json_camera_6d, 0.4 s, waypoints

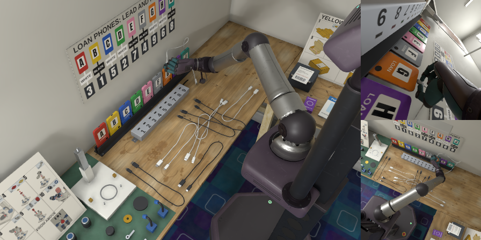R -71 -276 1552, -84 -43 32, -53 58 -62, 1, tips 17 35 107, 18 58 108, 7 45 62, -10 43 56, -22 42 51. Base. Camera 1168, 0 -65 -76
{"arm": {"position": [-0.071, -0.276, 1.552], "rotation": [-0.082, 0.697, 0.713, -0.530, 0.575, -0.623], "gripper": 0.001, "thumb": [0.017, 0.035, 0.107], "index": [0.018, 0.058, 0.108], "middle": [0.007, 0.045, 0.062], "ring": [-0.010, 0.043, 0.056], "little": [-0.022, 0.042, 0.051]}, "base": [0.000, 0.000, 0.000]}

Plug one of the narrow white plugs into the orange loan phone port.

{"arm": {"position": [-0.071, -0.271, 1.555], "rotation": [-0.072, 0.699, 0.712, -0.515, 0.585, -0.627], "gripper": 0.000, "thumb": [0.022, 0.053, 0.097], "index": [0.022, 0.040, 0.095], "middle": [0.006, 0.045, 0.062], "ring": [-0.010, 0.043, 0.056], "little": [-0.022, 0.042, 0.051]}, "base": [0.000, 0.000, 0.000]}
